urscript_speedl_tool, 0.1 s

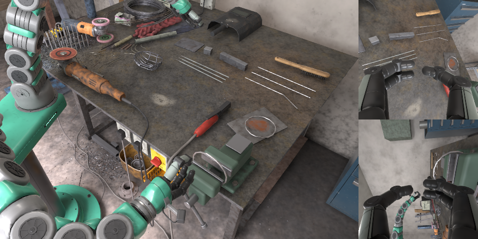R 30 579 429, 66 0 75, -1 100 1, 18, tips 0 -18 130, 12 17 131, -12 17 131. L 84 564 1129, 64 76 3, 39 -29 -87, 13, tips 0 16 129, 12 -14 131, -12 -15 131. Camera 1716, 0 70 71, 100 0 0

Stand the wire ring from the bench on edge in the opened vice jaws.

speedl(in_tool([0.000, 0.000, 0.001, 0.00, 0.00, 0.00]), a=5) # right
rq_move(219) # right
set_thumb([0.000, 0.000, 0.000]) # right
set_index([0.000, 0.000, 0.000]) # right
set_middle([0.000, 0.000, 0.000]) # right
speedl(in_tool([0.001, 0.000, 0.000, 0.00, 0.00, 0.00]), a=5) # left
rq_move(228) # left
set_thumb([0.000, 0.000, 0.000]) # left
set_index([0.000, 0.000, 0.000]) # left
set_middle([0.000, 0.000, 0.000]) # left
